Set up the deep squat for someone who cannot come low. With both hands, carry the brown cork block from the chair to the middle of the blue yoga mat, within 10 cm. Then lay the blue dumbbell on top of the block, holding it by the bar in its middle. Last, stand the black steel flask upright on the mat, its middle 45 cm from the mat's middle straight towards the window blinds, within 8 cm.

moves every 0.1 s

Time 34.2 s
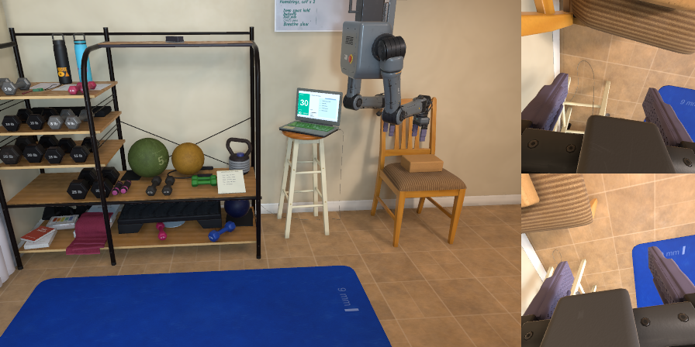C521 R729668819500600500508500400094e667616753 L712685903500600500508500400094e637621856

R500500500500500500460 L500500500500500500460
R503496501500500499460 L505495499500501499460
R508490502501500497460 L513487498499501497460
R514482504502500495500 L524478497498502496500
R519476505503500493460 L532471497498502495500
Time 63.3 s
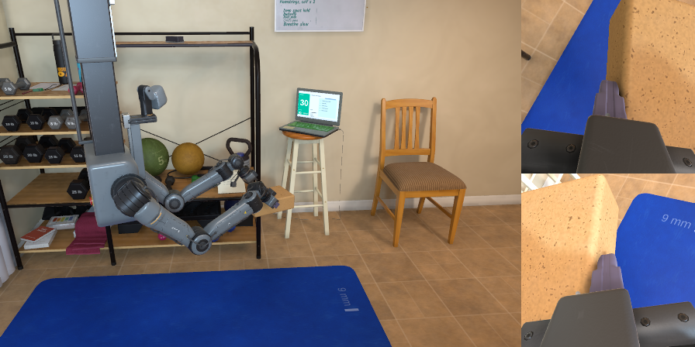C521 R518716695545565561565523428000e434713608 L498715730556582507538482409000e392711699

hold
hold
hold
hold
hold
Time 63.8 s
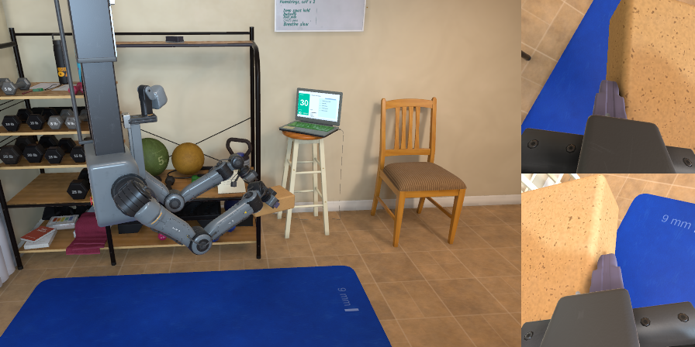C521 R518716695545565561565523428000e434713608 L498715731556582507538482409000e392711698

R486503511 L501505486
R480511508 L496514483
R472522503 L488525479
R465530499503497500500 L481532475499503499500
R462534497 L477536473
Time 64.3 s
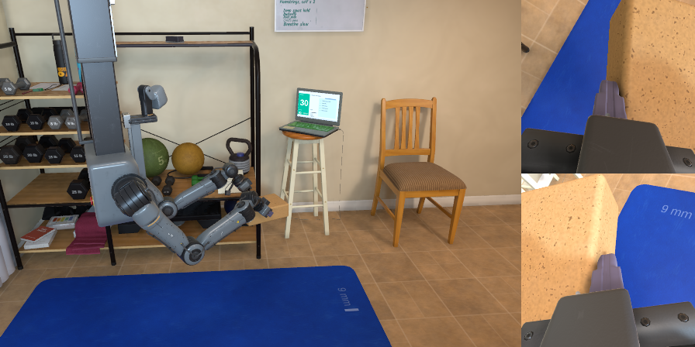C521 R509728690546565560564523427000e427721601 L489728726556582508538483409000e383719695

R461535498 L477538473499503498500
R461536498 L478539474
R462536498503497500500 L478538474498504499500
R461536498 L478538474
R461536498 L477538474
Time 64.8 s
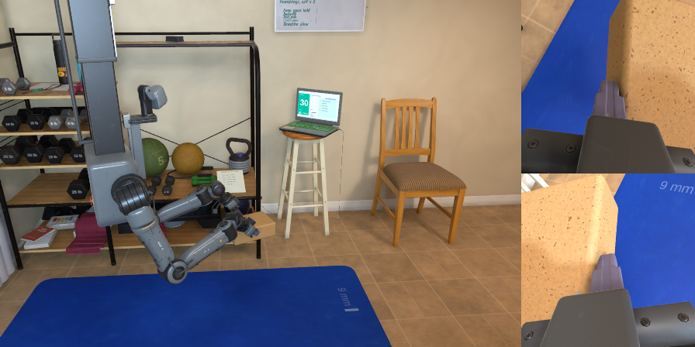C521 R492750682547565560563523426000e412732584 L473750717556582507536483408000e363731686

R460536498503496500500 L477539473499503499500
R460535497 L477539473
R460536498503496500500 L477538473498504498500
R461536498503497500500 L477538473
R461535498 L477538473
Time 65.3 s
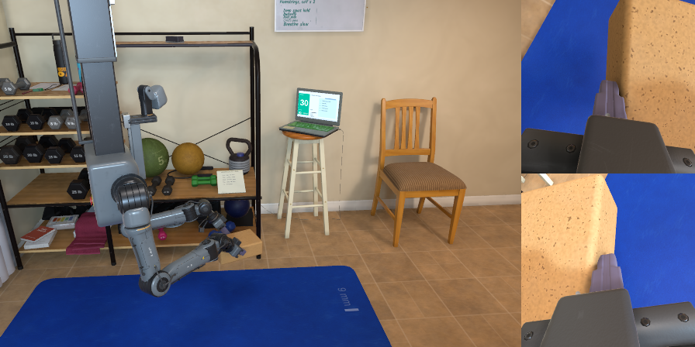C521 R476772673548565559562522425000e398735569 L456772709557582506535483408000e342735678

R460535498 L477538474498503499500
R460535498 L477538474498504499500
R460535497503497500500 L477538473
R460536497 L477538473
R460536497 L477539473498503499500
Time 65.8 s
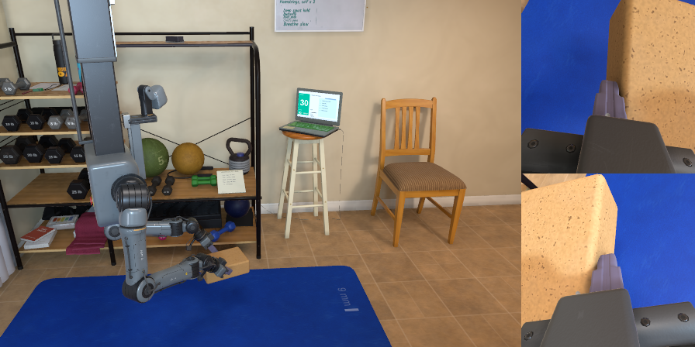C521 R459794664549565558561522424000e385735560 L440793701557582506533483407000e325735671

R461535497503497501500 L477539472498504499500
R461535498 L477538472
R461535498 L477537473
R461535498504497501500 L477538473497504498500
R461535498 L477538472
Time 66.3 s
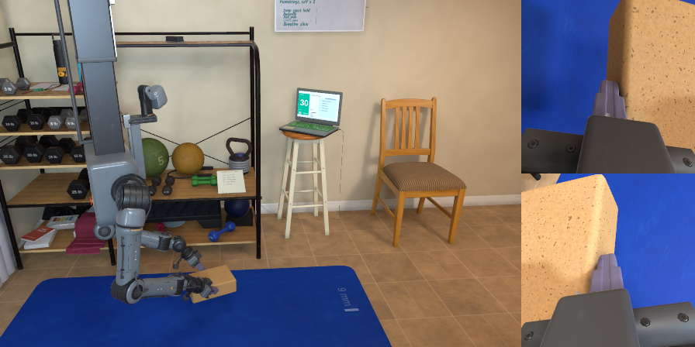C521 R442816656550565558560522423000e375734558 L424816692557582504531483406000e314732669

R461535498503497501500 L477538473498503499500
R461535498503498501500 L477538472498503499500
R462534498 L478537472
R466531500 L481534474497503499500
R471527503 L486530477
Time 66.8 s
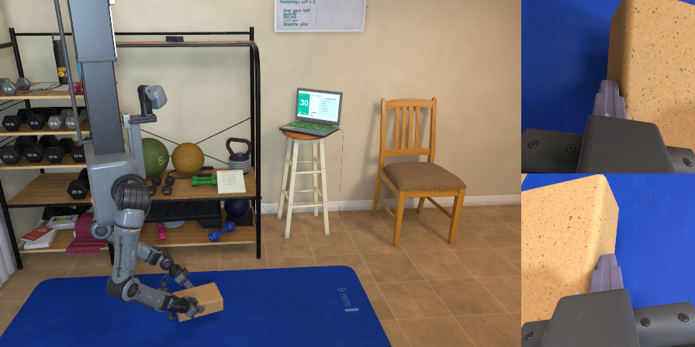C521 R426837647550565557560522423000e370734562 L409837684556583504530484406000e311731668

R480521508 L494524481497503498500
R487516511 L501518484
R491514513 L505516486
R492514513503498501500 L506516486
R493514514 L506516487
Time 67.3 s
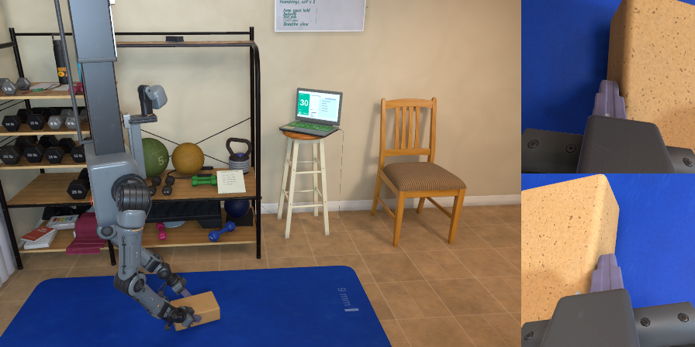C521 R423849645551565556559521422000e373736571 L406848683557582503529484406000e316733671

R494512515 L506514487
R494505515 L507507487
hold
hold
R498501505 L502503497
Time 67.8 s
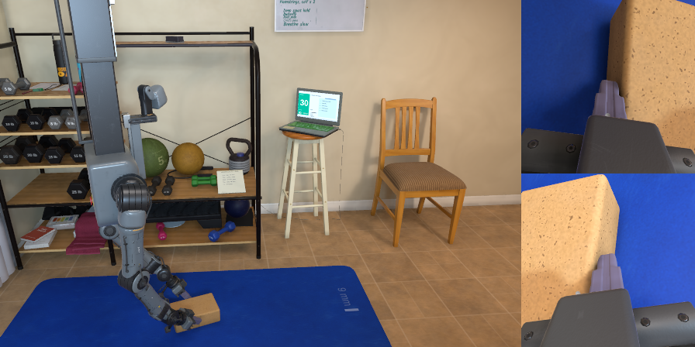C521 R423850645551564558559522423000e375736576 L406850683557582503529483406000e319734672

R502500495 L498502507
R506497486 L494498516
R510488480 L492488522
R506473482e492493455 L492473516e474493497
R503459487 L494459510
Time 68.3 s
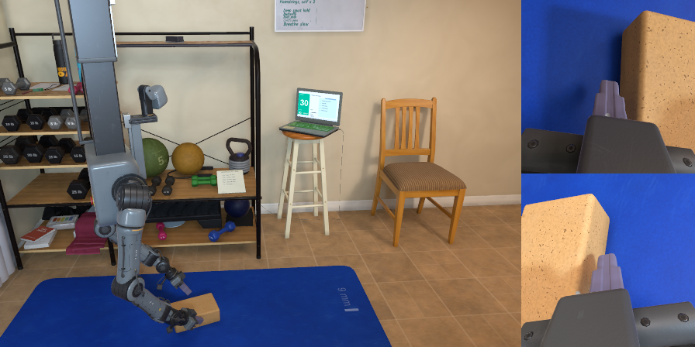C521 R426842639549564559561524424000e374735561 L403842691558582500528481406000e311733675

R504453487502501502500 L494453509
R508454487504503503540 L494452513501500500500
R514462486507505505540 L495457520503500499500
R518471484509508508540 L495463524504500499500
R519481482510510510540 L494472523504499499500
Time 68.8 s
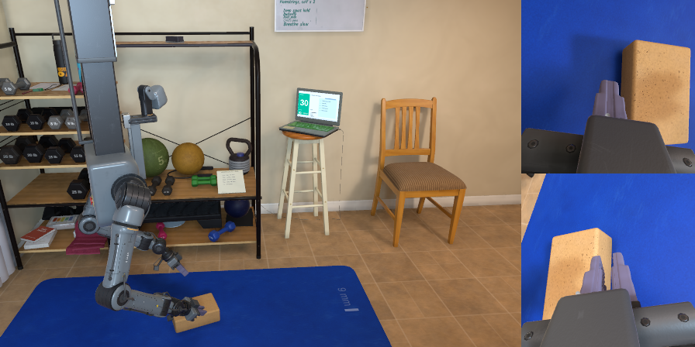C521 R432821630548563562550539422021e369727540 L399818700558581504527485405000e295727672

R518489481511510510533 L494479522503499499500
R518493481511510510500 L493482520503500499500
R518493482511510511500 L493482521504500499500
R519493482511510511500 L493483522504499499500
R519492482511511510500 L494482521504499499500
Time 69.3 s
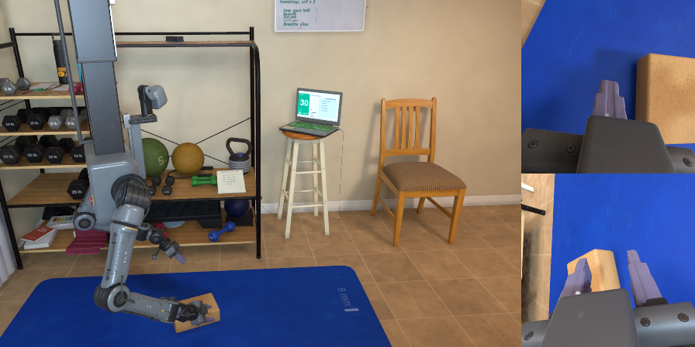C521 R442817619547559565523563426047e370724535 L395808712559580510528491405000e289724675

R519493482510511510500 L494482521504500499500
R519493482510510510500 L493483521503500499500
R520493481511510510500 L493483521503499499500
R520492481511510510500 L494482520504499499500
R519493482510510510500 L494483520504500499500
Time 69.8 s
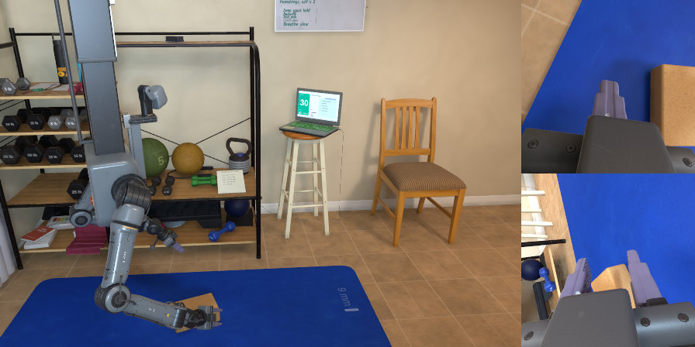C521 R453813609549556567495579438047e372723532 L391798723561578516529497404000e283720679

R517494484509509509500 L495485518503500499500
R514495488506507506500 L496489514502499499500
R509496492504504504500 L497493509502499499500
R504498496502502502500 L498496505
hold
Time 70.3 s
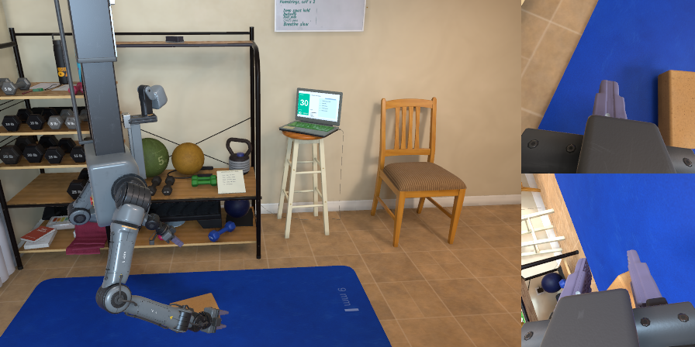C521 R459811604551554567482583447047e373723531 L390793729562576519530500405000e280719681

R500500500500500500500
hold
hold
B502500504
B506499511
R501500501 L501500500 B510499520
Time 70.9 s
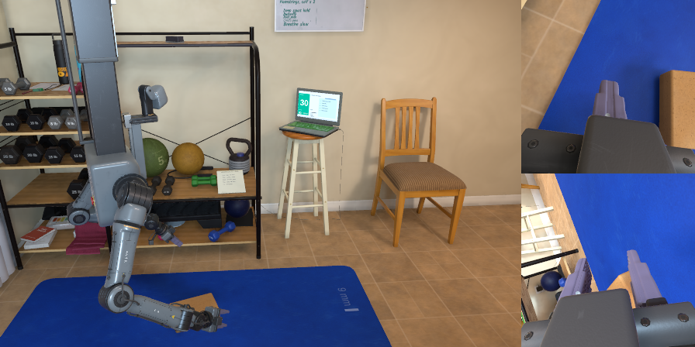C521 R460811607549554568483583446047e375723532 L388793730561577521532500405000e281719681

B514498527
B518498535
B522498542
B525498548
B527498554
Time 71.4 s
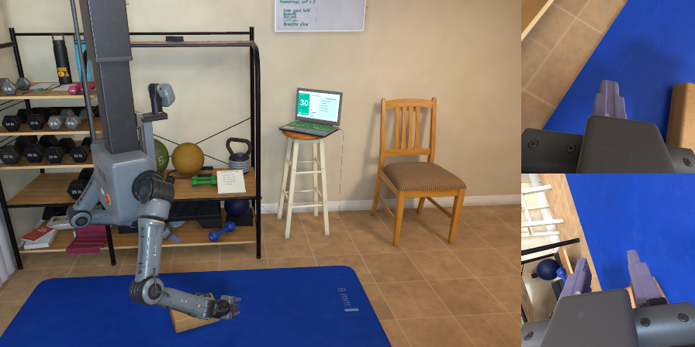C521 R473811629538554575492583444047e399723541 L383793739557576530547500411000e284719674

B530498560
B533497565
B535497570
B537498574
B539498576
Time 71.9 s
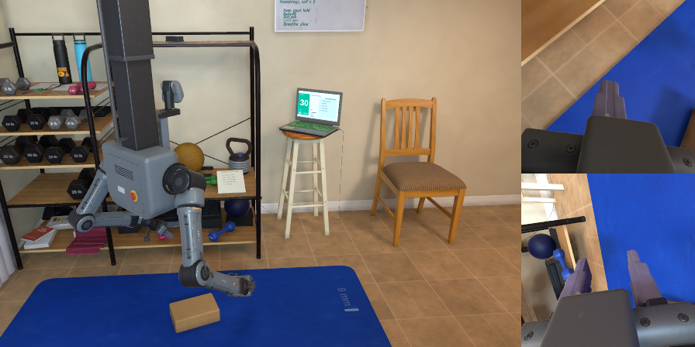C521 R486811670516554582508583444047e437723564 L370793752547576544568500427000e291719663

B540497578
B540497580
B541498580
B541498579
B540497579
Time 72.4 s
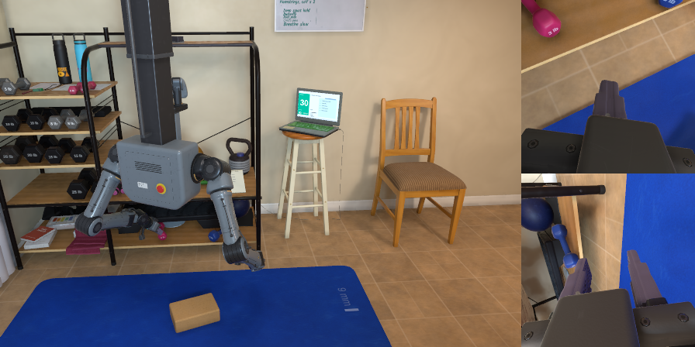C521 R487811721490554584524583449047e472723604 L351793763531576556587500452000e303719654

B539497578
B538498575
B536498571
B534498567
B531498562
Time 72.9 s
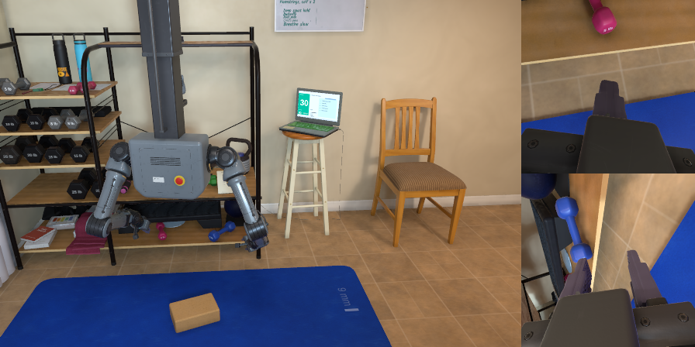C521 R474811764467554578537583458047e493723649 L332793767515576563597500478000e316719649

B529497557
B526497551
B523498545
B519498538
B515498530
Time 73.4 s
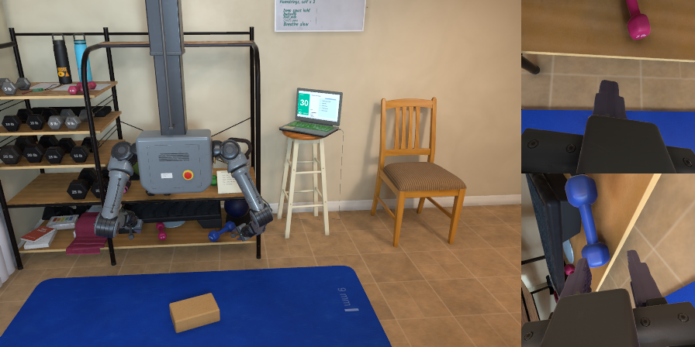C521 R460811790454554571544583465047e499723681 L319793767503576565600500495000e326719648

B511499523
B507499515
B504500507
hold
hold
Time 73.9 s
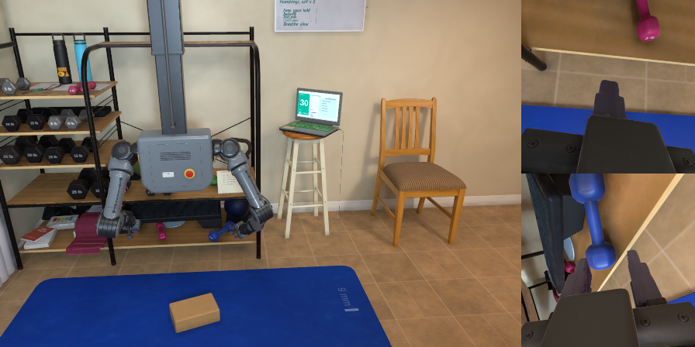C521 R456811794451554569546583467047e499723690 L316793766501576565600500499000e328719648

hold
hold
hold
R495502509
R489505518
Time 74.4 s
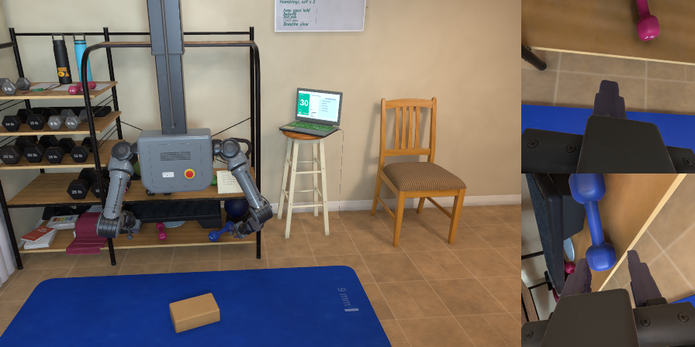C521 R455812796451554569545583467047e499723691 L317793766501576564600500499000e328719648

R483508528500501500500
R479509534
R479509535500501500500
R482509532
R486507523
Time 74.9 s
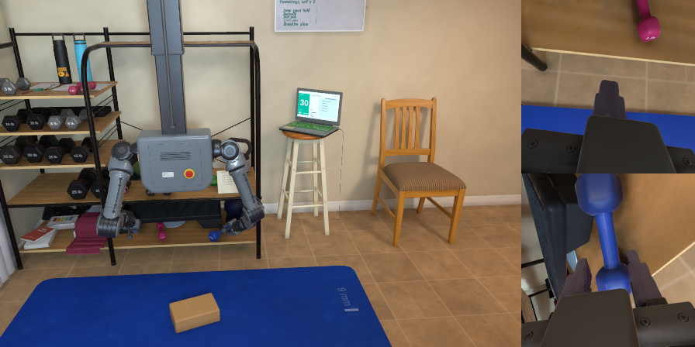C521 R444816814452554569545583467047e489731706 L316793767500576565600500499000e328719648

R491504515
R496502507
hold
hold
hold
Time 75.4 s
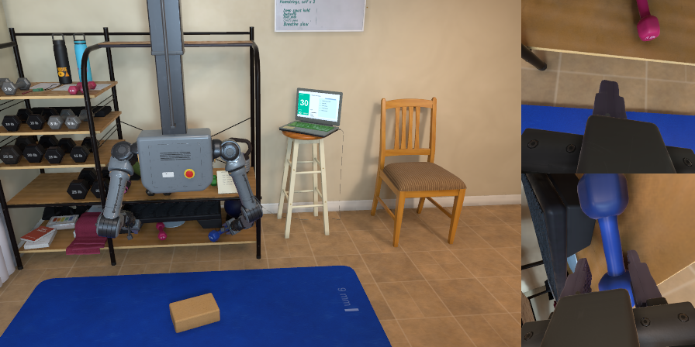C521 R442817817452554569545583466047e487732710 L316793766501576565600500499000e328719648

R500500500
hold
R499500500
R498499501
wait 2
R499501501500501500500
